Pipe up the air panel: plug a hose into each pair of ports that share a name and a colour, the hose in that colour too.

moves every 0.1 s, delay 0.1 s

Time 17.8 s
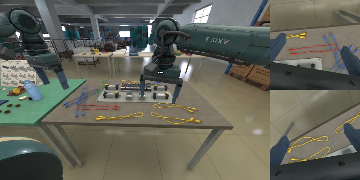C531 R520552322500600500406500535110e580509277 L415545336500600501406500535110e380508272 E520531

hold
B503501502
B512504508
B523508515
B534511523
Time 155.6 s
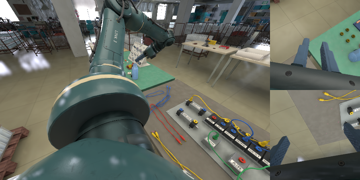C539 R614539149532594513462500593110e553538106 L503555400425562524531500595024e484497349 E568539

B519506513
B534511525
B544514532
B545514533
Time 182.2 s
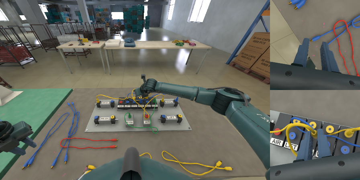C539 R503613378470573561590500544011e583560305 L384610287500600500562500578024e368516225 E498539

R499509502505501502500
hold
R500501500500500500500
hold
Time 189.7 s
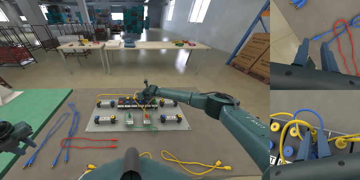C539 R509625388470574560590501544011e579564307 L384610287500600500562500578024e367516226 E498539

R502512499501501501500
R501503498502500498500e503499499
R500501499501500497500e500497501
Re498499501
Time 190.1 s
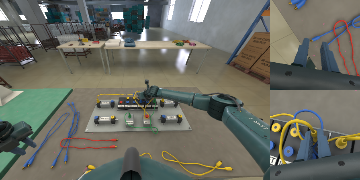C539 R509625387470572562590500544011e581564305 L385610287500600500562500578024e368516225 E498539

hold
R501502499500500500500
hold
hold
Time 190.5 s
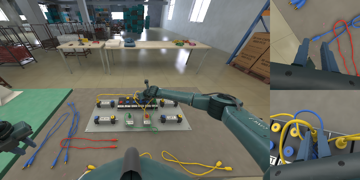C539 R509625387470572562590500544011e581564305 L385610287500600500562500578024e368516225 E498539

R501500499
R501499499500500500500
R501499499
hold
R501499499
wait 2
R501500499
R500501500500501500513
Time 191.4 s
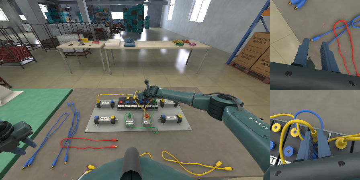C539 R509625387469572562590500544011e581564304 L385610287500600500562500578024e368516225 E498539

R500502500
hold
hold
R499500498
R500496496
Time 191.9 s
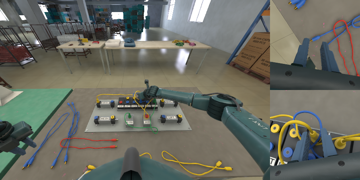C539 R510625387470572563590500543024e581564305 L384610287500600500562500578024e367516225 E498539

R501492494
R503488490
R505484486500499500510
R507479481
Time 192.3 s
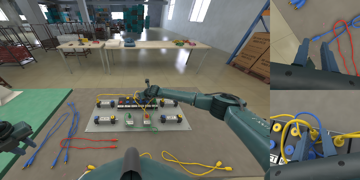C539 R511621384470572563590500543025e585562303 L385610287500600500562500578024e368516225 E498539

R507477477e522486494
R507477477
R508480483
R505488490
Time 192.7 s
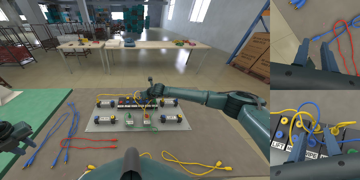C539 R514611376470572563590500544034e594557301 L385610287500600500562500578024e368516225 E498539

hold
hold
hold
R498504506499496500487
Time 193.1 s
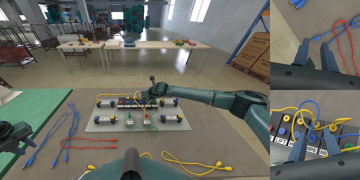C539 R515609374470572563590500544034e595557300 L385610287500600500562500578024e368516225 E498539

R496509511498492499500
R495513514498488498500
R494515515497485498500
R494516515497484499500
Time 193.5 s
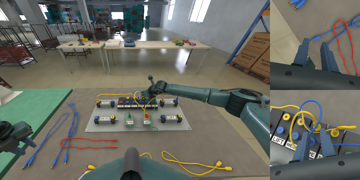C539 R513615380462575554581500558021e591556303 L384610287500600500562500578024e368516225 E498539

R494516514498485499500
R494515511499489499500
R494515509499493499500
R495515507
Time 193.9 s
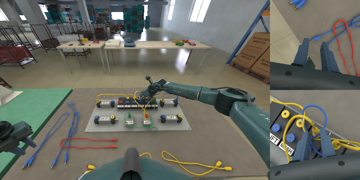C539 R511621385454576545570501571021e584559305 L384610287500600500562500578024e368516225 E498539

R496513505
R497509502
hold
hold
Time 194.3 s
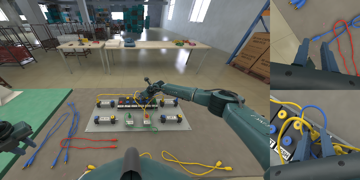C539 R509624387454576545570501571021e581561306 L384610287500600500562500578024e368516225 E498539

R500502499500500499479
hold
hold
hold
hold
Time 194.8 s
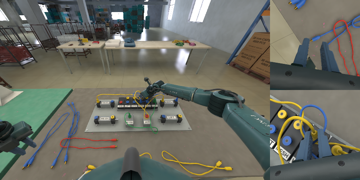C539 R509624387454577545570500571011e581561306 L385610287500600500562500578024e368516225 E498539

hold
R500508500501500500500
R500515500
R500522500
R500526500
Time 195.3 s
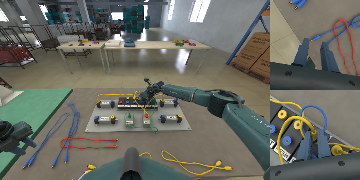C539 R509625388453575546570500571011e580562306 L384610287500600500562500578024e367516226 E498539

R500527500497500496500
R500527500495500494500
R500527501493500492500
R499526501493500492500
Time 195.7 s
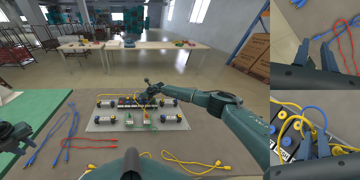C539 R509625388453575546570500571011e579562308 L384610288500600501562500578024e367516227 E498539

R500520500497500496500
R500513499500499500500
R500508499501500501500
R500505499501500501500
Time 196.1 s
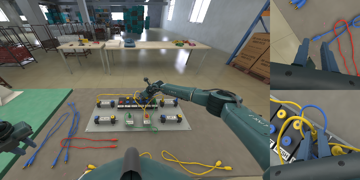C539 R509624387454577545570500572011e580561306 L384610287500600500562500578024e367516225 E498539

hold
hold
R500510501497500499500
R500516502496500499500
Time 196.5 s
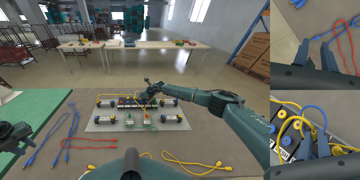C539 R509624387453576545570500572011e580562306 L384609287500600500562500578024e368516225 E498539

R500522501499500499500
R500526500502501498500
R500527499501500495500e493503501
R499527500498500491500
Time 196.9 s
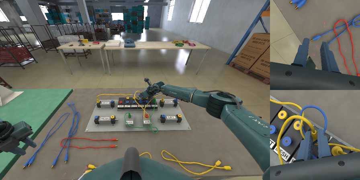C539 R509625388452574547570500571011e580562307 L384609288500600501562500578024e367516227 E498539

R500527501494500491500
R499527501491500494500
R500527501492499499500
R500525501496500502500
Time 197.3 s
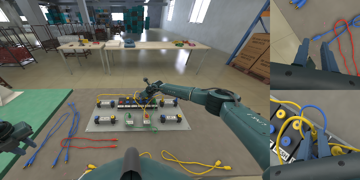C539 R509625389456579543570500572011e577561308 L384610288500600501562500578024e367516227 E498539

R500517500500500501500
R500508499503500498500
R500506499
hold
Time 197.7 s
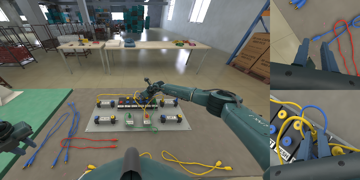C539 R509625387453576545570500572011e580560306 L385610287500600500562500578024e368516225 E498539

R500506500500500499500
hold
R500507500
R500512501498500499500
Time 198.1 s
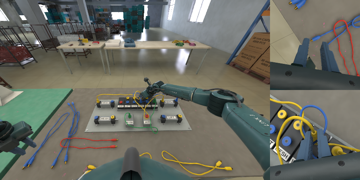C539 R509625387453576545569500572011e580561306 L384610287500600500562500578024e368516225 E498539

R499517501
R500522501500501499500
R500526500503501498500
R499527499502500494500
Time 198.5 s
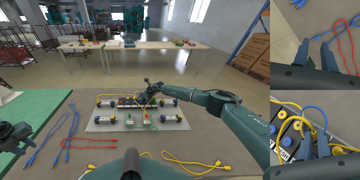C539 R509625388452574547570499571011e580562307 L384610288500600501562500578024e367516227 E498539

R499527500498500491500
R500527501493500491500
R499527502491500494500
R500526502493499499500
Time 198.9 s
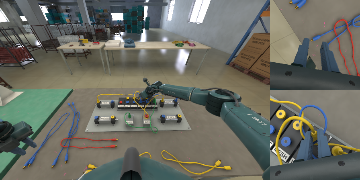C539 R509625389457578545570498571011e577560309 L384610288500600501562500578024e367516227 E498539

R500525501496499503500
R500516501500500502500
R500507500502500499500
R500505500
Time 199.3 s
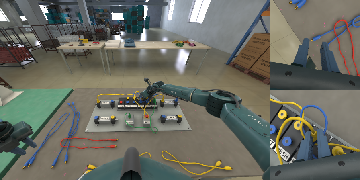C539 R509625387453576544569501572011e580561306 L384610287500600500562500578024e367516225 E498539

R500505500501500498500
hold
R500505501
hold
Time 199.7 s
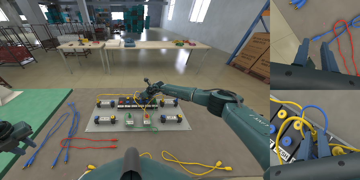C539 R509625387453576545569500572011e580561306 L384609287500600500562500578024e367516225 E498539

hold
R500501501500501500500
R501498501500501501500
R501498500501500501500
hold
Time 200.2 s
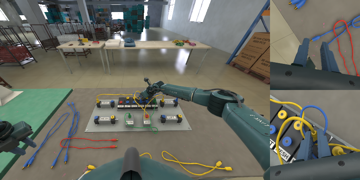C539 R509625387453576545570501572011e581561306 L385610287500600500562500578024e368516225 E498539

hold
R500500501500500499500
R500501500499500498513
R500502500
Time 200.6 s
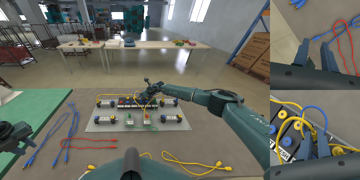C539 R509625387453576545570500572014e580561306 L384610287500600500562500578024e368516225 E498539

hold
hold
R500501499
R501497498
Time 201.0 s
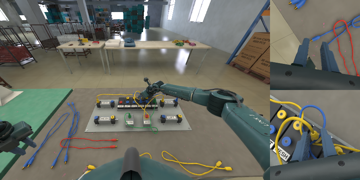C539 R509625387454577545570500572023e580561306 L384610287500600500562500578024e367516225 E498539

R503491496
R506487493
R509483490500500500510e517486497
R512478487e522482495
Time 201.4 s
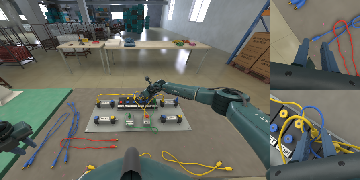C539 R512620385454577545570499572027e585557305 L385610287500600500562500578024e367516225 E498539

R514474484
R514476483
R513479488
R507488493
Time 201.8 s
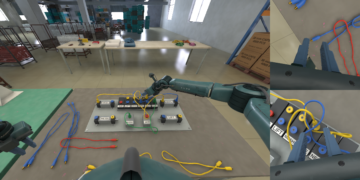C539 R517610379454576545570499572033e595550302 L384609287500600500562500578024e367516225 E498539

hold
hold
hold
R497505504499500500487
R494510507
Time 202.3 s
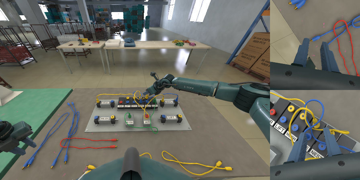C539 R518609378454577545570500572033e595550302 L384609287500600500562500578024e368516225 E498539

R491514509
R489516510500500499500
R489517510499500499500
R490518510499500499500
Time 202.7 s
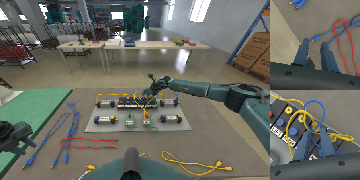C539 R514615382455578544569500572020e587554305 L384609287500600500562500578024e367516225 E498539

R492516509
R493514508
R494513506
R495511504
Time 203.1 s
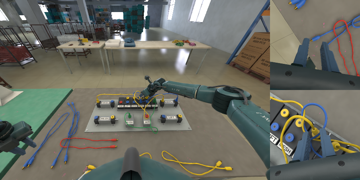C539 R510622386455578543569500572020e581558307 L384610287500600500562500578024e367516225 E498539

R498507502
hold
hold
R500501500500500499479
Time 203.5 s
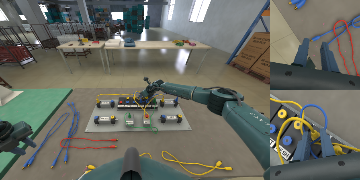C539 R509624387455578543569500572020e580559307 L384610287500600500562500578024e367516225 E498539

hold
hold
hold
R500501501501501501500
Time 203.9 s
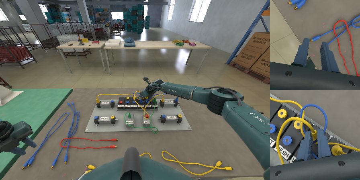C539 R509624387455578543569500572010e579559307 L385610287500600500562500578024e368516225 E498539

R501501500504501504500
R501501500507500507500
R501501500505500505500
R501502501
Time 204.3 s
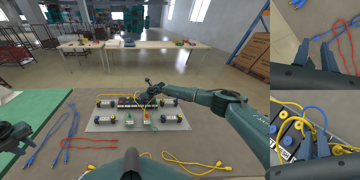C539 R509624386450572548570500572010e583561305 L384609287500600500562500578024e367516225 E498539

hold
hold
hold
R501502501502500502500
R501503500503500503500
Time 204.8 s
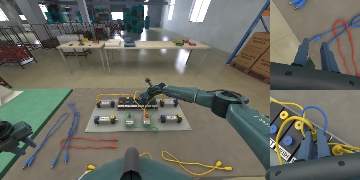C539 R509624386450572548570500572010e584561305 L384610287500600500562500578024e368516225 E498539

R500507500502500501500
R500513501500500499500
R500517501
R501520500
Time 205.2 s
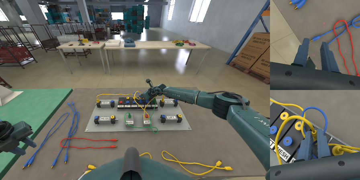C539 R509624387448569551570500572010e584563305 L384610287500600500562500578024e367516226 E498539

R501520500497500497500
R501520500495500495500
hold
R501519499498500497500
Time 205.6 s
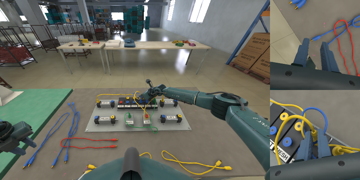C539 R509624388448569550570500572011e583563305 L384610287500600500562500578024e367516226 E498539

R501514499499500499500
R501509499499500499500
R501506499499500499500
R501505499500500500500
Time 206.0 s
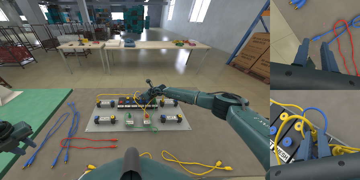C539 R509624387448568551570500572011e584562304 L385610287500600500562500578024e368516225 E498539

R501504499
hold
hold
R500501500
R500498500500500500500
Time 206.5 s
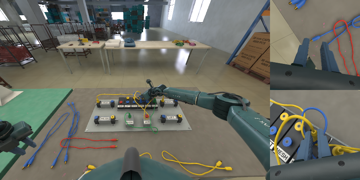C539 R509624387447568551570500572011e585563304 L385609287500600500562500578024e368516225 E498539

R500495500501500501500
R500493500
R500492500501500501500
R500490500
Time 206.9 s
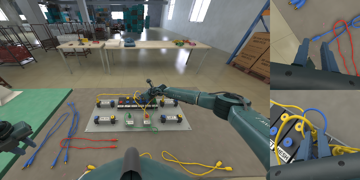C539 R509622387447567552570500571011e586562303 L385609287500600500562500578024e368516225 E498539

R501495500
R500496500
R499490499499500499500
R498483496
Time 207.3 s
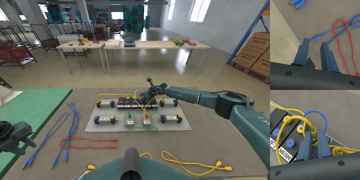C539 R509619386447567552570500572011e586560304 L384609287500600500562500578024e368516225 E498539

R495482488499500499500
R493488481e509487499
R493495480
R493502482
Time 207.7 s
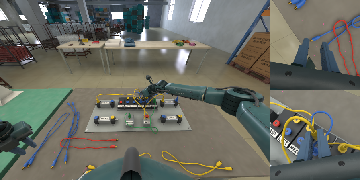C539 R507614380448568551570500571011e590556303 L385610287500600500562500578024e368516225 E498539

R496503489
R499501496
hold
hold
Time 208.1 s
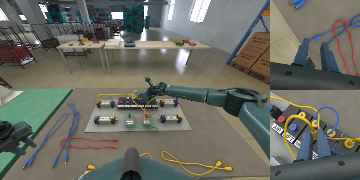C539 R506614377448568551570500572011e591556303 L384610287500600500562500578024e367516225 E498539

R501493501501499501500
R503486502501497501500
R507482506502496502500
R511483509502496503500
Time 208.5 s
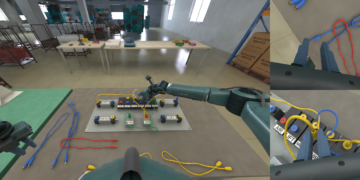C539 R507610378445566550567500574011e593554302 L385610287500600500562500578024e368516225 E498539

R515491512502495503500
R516502513503495503500
R513514510503496503500
R509522506502497502500
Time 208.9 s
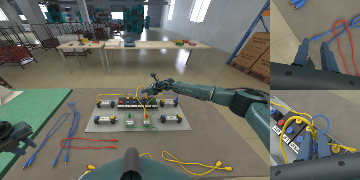C539 R514610383438562549562500578011e595557300 L384610287500600500562500578024e367516225 E498539

R503525503501498501500
R499524502501499501500
R494519503501499500500
R490513506
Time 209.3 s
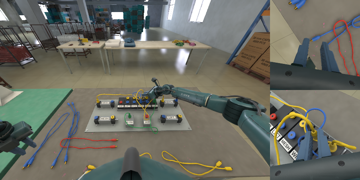C539 R513620384436560548560500580011e591565299 L384610287500600500562500578024e367516225 E498539

R488507507
R490503505
R494500503
hold
